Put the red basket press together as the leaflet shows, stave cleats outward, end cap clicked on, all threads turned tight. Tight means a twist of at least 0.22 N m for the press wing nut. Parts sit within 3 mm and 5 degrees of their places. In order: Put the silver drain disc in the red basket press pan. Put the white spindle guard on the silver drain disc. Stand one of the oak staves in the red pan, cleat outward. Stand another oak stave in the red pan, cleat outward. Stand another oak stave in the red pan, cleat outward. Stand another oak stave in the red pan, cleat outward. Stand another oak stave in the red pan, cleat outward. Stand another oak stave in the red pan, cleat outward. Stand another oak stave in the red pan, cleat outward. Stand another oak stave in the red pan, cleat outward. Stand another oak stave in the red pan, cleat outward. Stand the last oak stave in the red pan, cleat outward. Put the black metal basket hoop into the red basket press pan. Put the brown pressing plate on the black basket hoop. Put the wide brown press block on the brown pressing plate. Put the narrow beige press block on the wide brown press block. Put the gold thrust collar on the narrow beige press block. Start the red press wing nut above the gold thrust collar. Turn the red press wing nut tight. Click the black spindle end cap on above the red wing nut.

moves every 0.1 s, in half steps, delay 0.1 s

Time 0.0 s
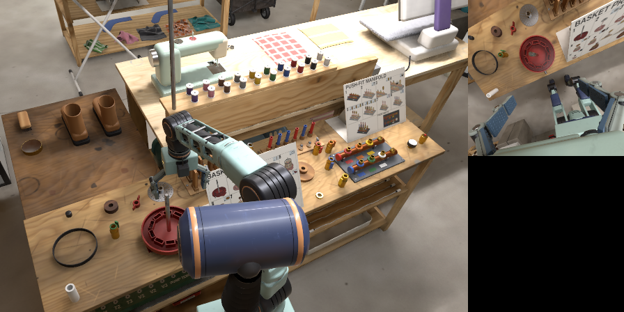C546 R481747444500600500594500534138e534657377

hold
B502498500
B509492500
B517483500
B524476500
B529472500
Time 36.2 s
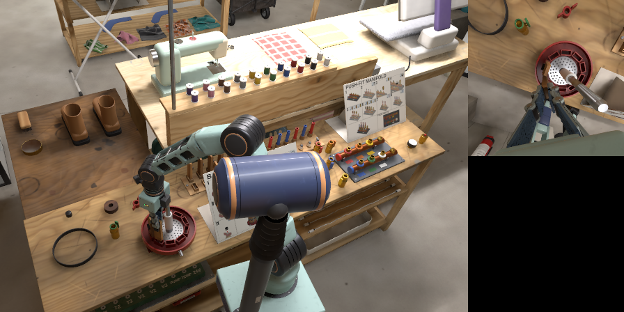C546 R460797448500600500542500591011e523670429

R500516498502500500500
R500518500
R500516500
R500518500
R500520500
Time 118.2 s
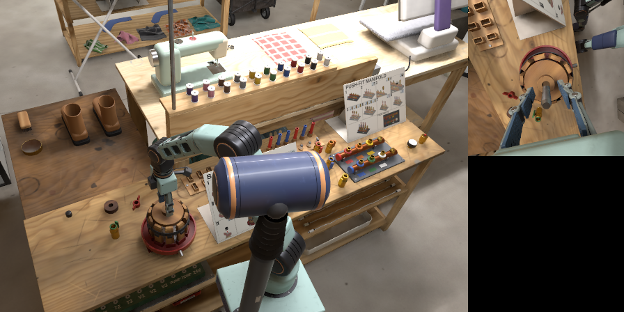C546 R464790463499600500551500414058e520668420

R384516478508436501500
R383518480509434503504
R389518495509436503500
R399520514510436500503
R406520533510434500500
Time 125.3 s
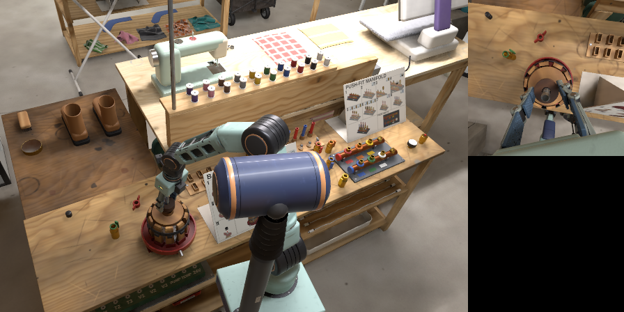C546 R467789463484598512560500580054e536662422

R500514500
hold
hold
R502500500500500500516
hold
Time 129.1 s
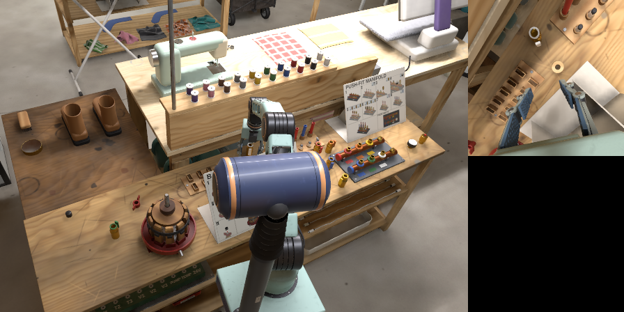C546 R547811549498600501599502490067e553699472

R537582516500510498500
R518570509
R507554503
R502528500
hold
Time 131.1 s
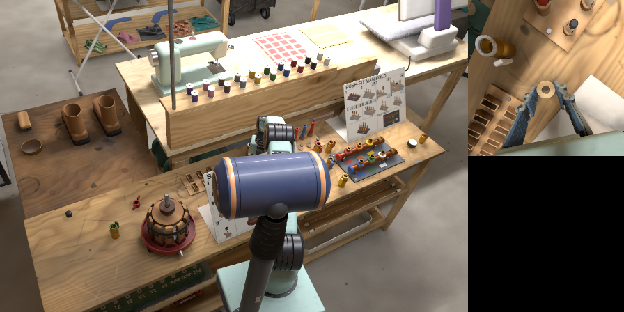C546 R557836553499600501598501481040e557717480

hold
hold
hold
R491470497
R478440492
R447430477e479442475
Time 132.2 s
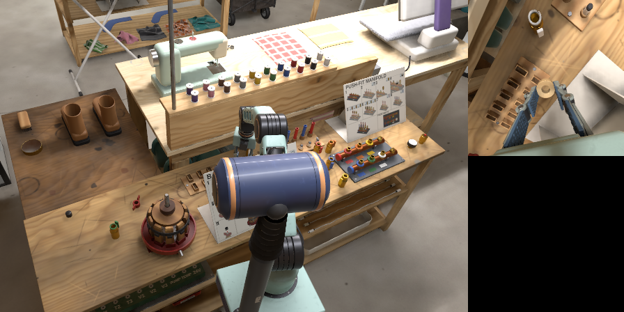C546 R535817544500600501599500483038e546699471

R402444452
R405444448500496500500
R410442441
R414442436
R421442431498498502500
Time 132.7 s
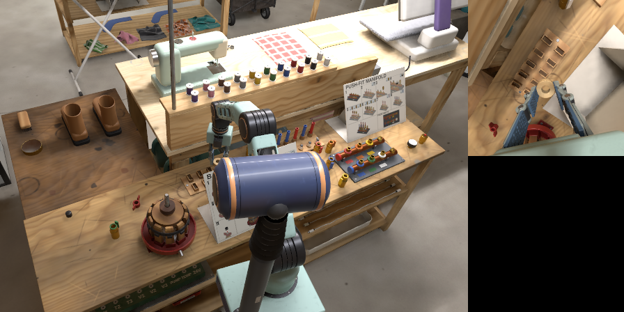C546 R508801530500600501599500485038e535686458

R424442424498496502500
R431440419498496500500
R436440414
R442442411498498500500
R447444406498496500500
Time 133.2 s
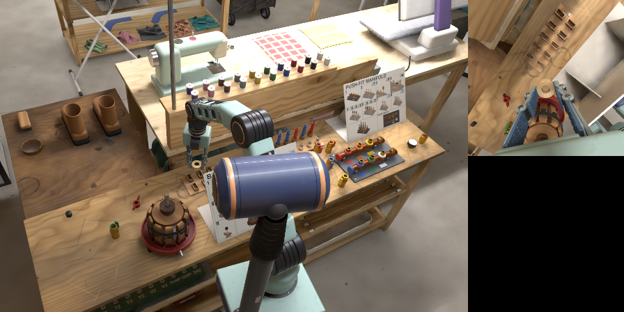C546 R488785508500600501599501488038e530674442

R452444403
R456444402
R456444400498498500500
R456448402498496498500
R460460410
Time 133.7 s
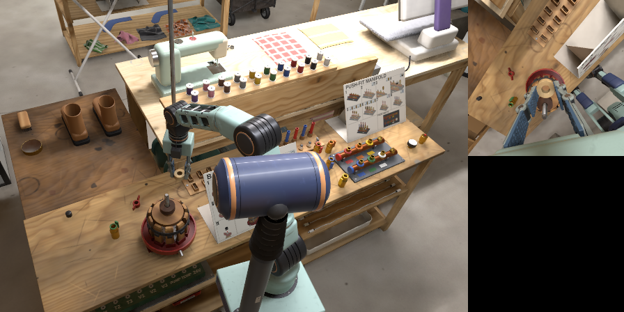C546 R475769481499600501600501490038e532664424

R466478421498498500500
R478508447
R489530473
R495526493
R500510498
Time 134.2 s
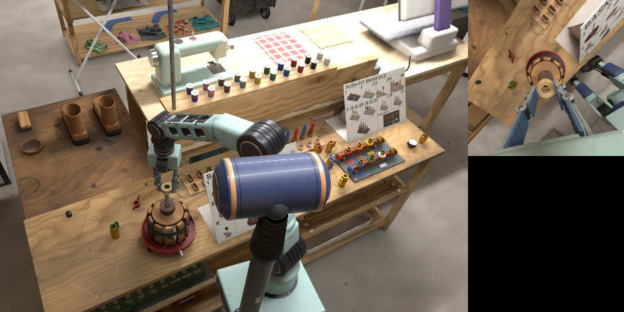C546 R467767464500600500600500492038e533662417

hold
hold
R498508500502500500500
R497516496504500499500
R499520496
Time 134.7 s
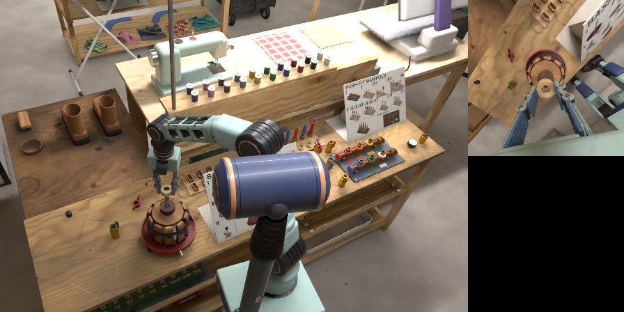C546 R467769463500600501600501492038e532662417

R500522498
R500526500
R500532500
R500546500
R500556500
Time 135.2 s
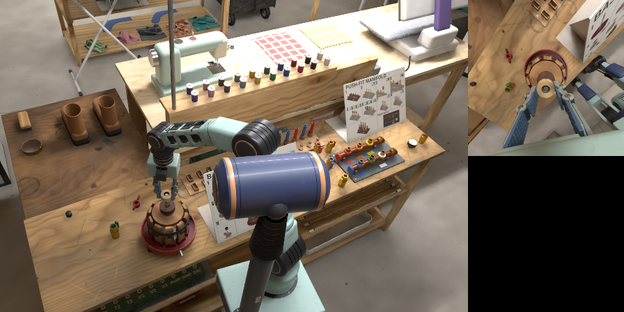C546 R467776463500600502600500492038e530663418

R500550500
R500534500
R502518500
R500504500
hold
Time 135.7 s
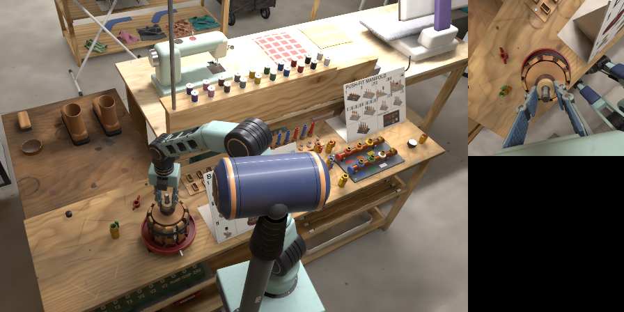C546 R466787463500600502600501492038e526666422

hold
R500500500500500500518
hold
hold
R500500500
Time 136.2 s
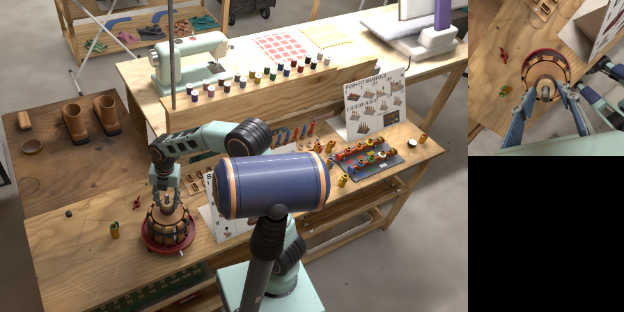C546 R467787463500600502600501492056e526666422

hold
hold
R500468500
R502432502
R513410506
R530410511
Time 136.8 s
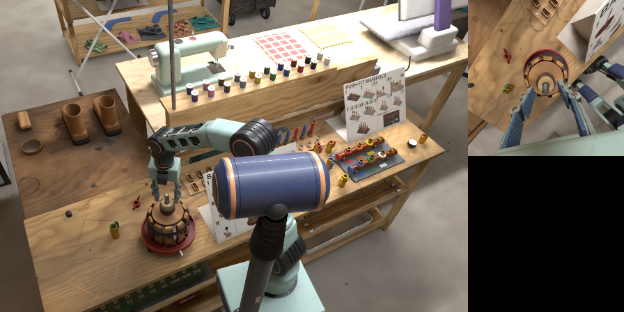C546 R467777463499600502600501492056e529664419

R561432524
R589458535
R609492542
R614518545
R618530546498500498500
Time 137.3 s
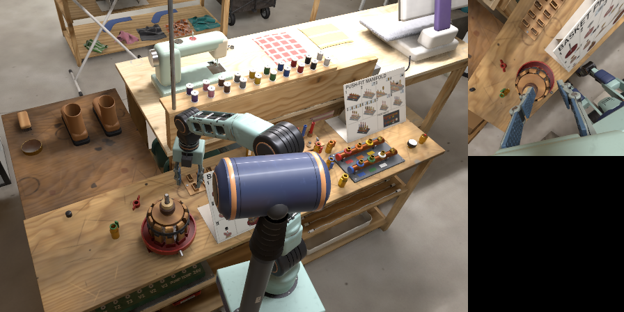C546 R489765471499600502600501492056e542659412

R618532544
R616532545
R616532545
R618534544
R616534545
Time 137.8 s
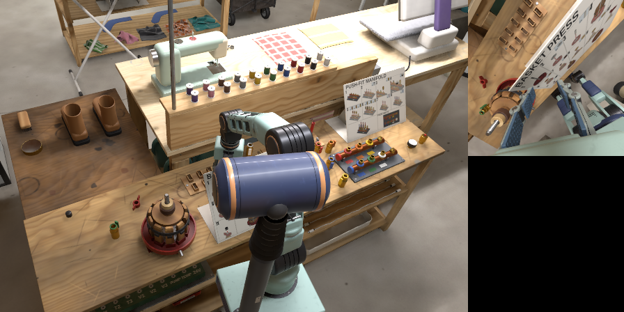C546 R521774484499600501600501492056e549658413

R618532544500502498500
R618532544
R616532545
R616532546
R618534546
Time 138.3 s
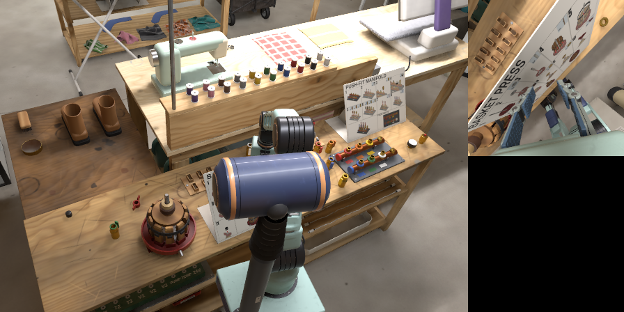C546 R553783496499600500600501491056e552661424

R618534544
R616532545
R616532545500500498500
R616532545
R618534544
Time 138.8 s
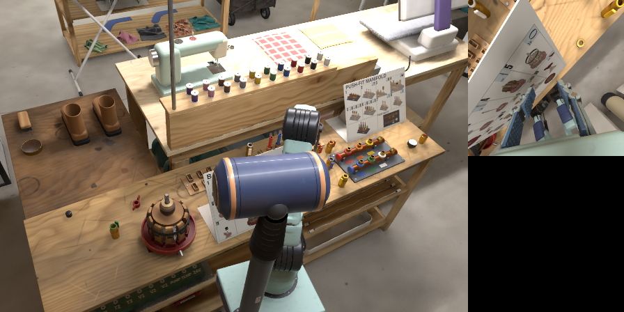C546 R585792508499600499600501491056e561668441

R616534545
R614536545
R605548542
R592562537
R570578528
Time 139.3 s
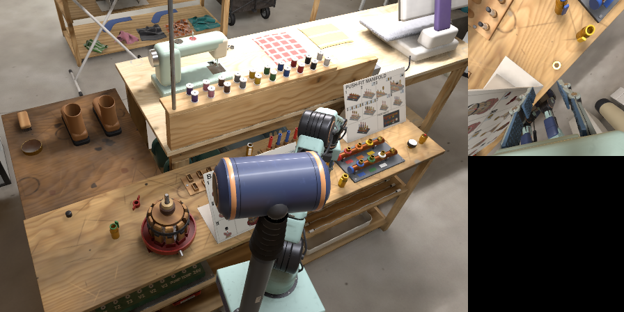C546 R616804520499600499600501491056e577683457

R551588522502500498500
R529594513
R514594508
R501578504
R498558502
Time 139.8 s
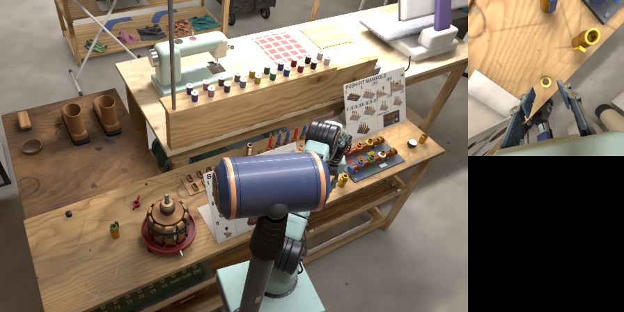C546 R627828524499600499600501491056e588702468

R498532500
hold
hold
hold
R500514500500500500490
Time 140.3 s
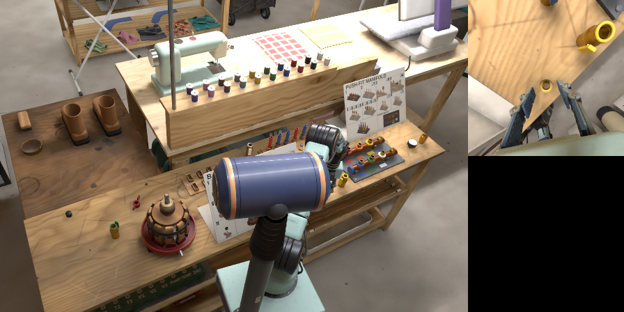C546 R626834524500600500600500491056e589706470

R500524500500500500466
R500518498
R500504500
hold
hold
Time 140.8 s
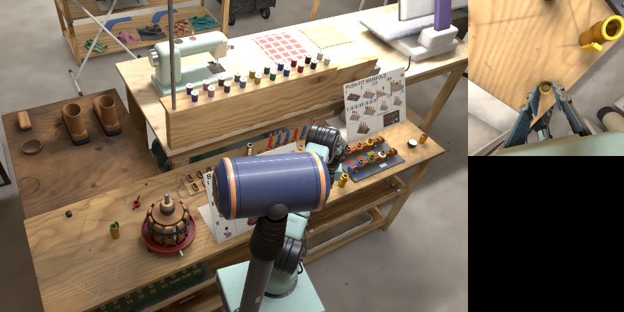C546 R626837524500600500600500491031e589708470

hold
hold
hold
R500468500
R496434499
R487410494
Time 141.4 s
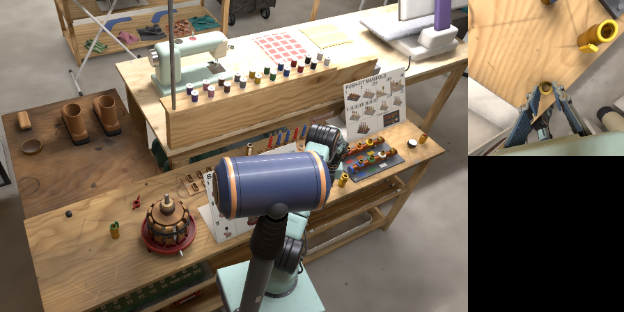C546 R626832524500600500600500491031e589707470

R476406492
R459406485
R441414476
R421426469
R407440466
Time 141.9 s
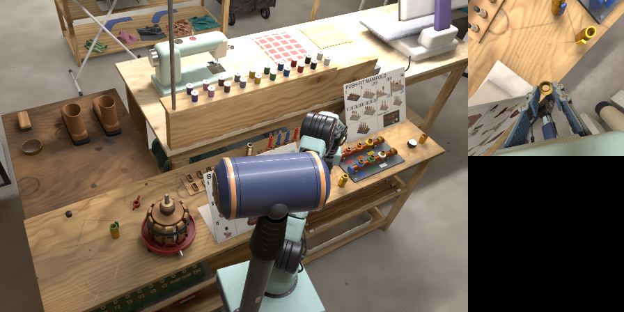C546 R615808519500600501600500491031e580688460

R396450462
R391454458
R391456458
R391458460
R391458458
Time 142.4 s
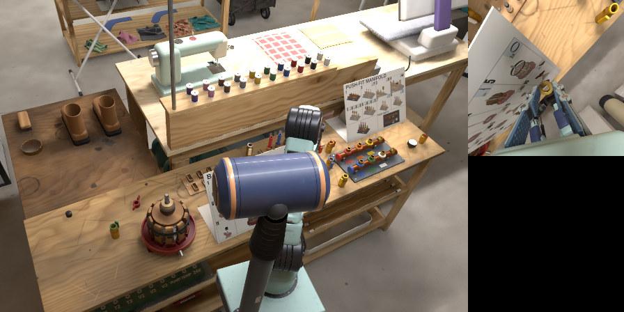C546 R586794508500600501600500491031e564671445

R391460458
R389462459
R387464459
R387466459
R387466459
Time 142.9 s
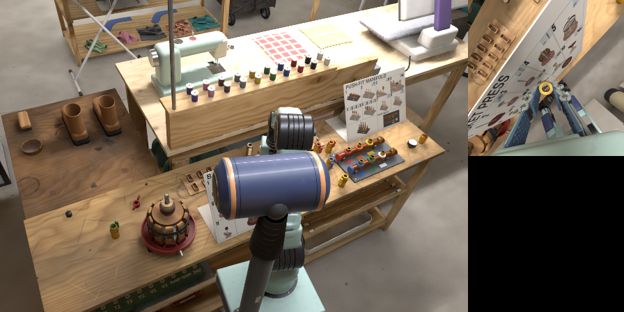C546 R556784497501600500600499491031e554662428

R385468457
R385472457
R387474457
R385476457500498502500
R387478457
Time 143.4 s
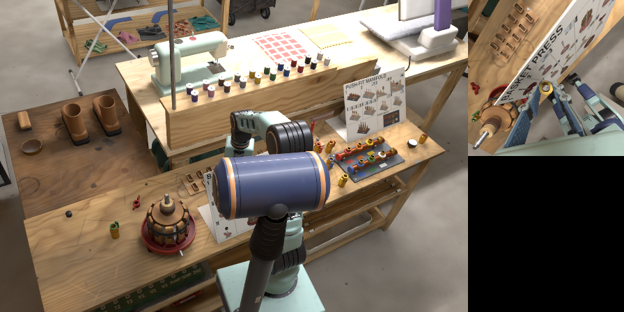C546 R524775485501600500600499491031e549659416

R384480455
R385482457
R385482457
R385482457
R387484457
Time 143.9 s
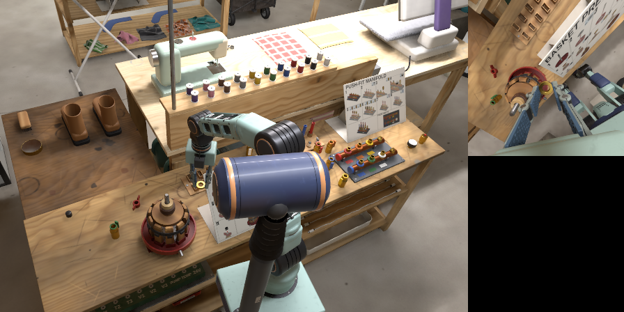C546 R493770473501600500600499492031e543659414

R394484462
R407488466
R432500473
R454510484
R478510492
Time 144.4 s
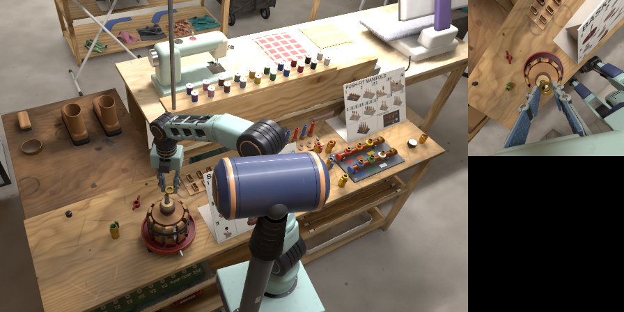C546 R468768464501600500600499492031e533662417

R493502497
hold
hold
R500508500498500500500
R500516500
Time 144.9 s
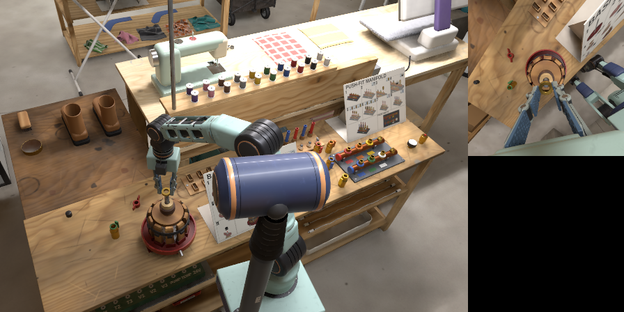C546 R466769463500600500600500492031e532662417

R500518500
R502516500
R502518500
R500522500
R500532500
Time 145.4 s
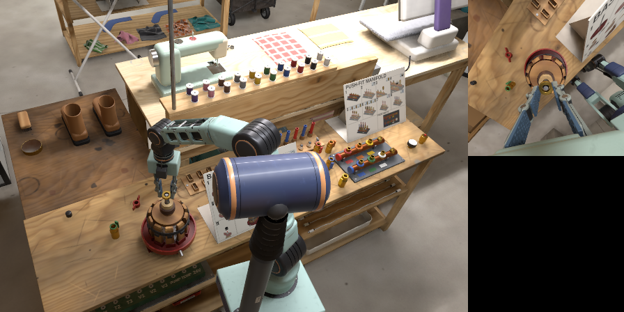C546 R467774463500600499600500492031e530663419

R500540500
R500536500
R500526500
hold
R500504500
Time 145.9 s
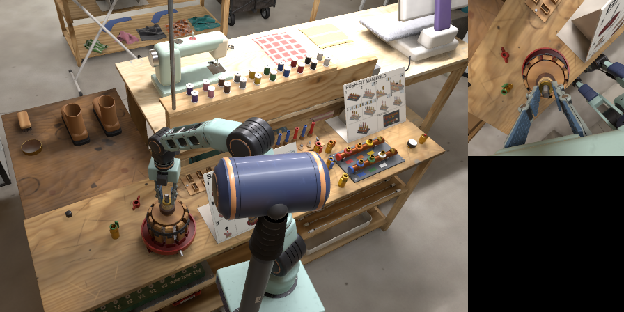C546 R467782463500600499600500492031e527665421

hold
hold
R500502500500500500517
hold
hold
hold
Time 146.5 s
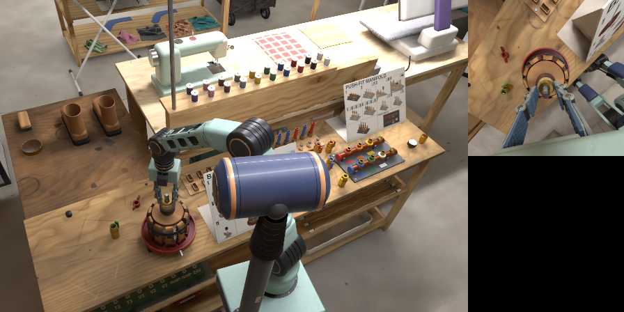C546 R467783463500600499600500492046e527665421

R500498500
hold
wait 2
R500474500
R500446500
R500430500
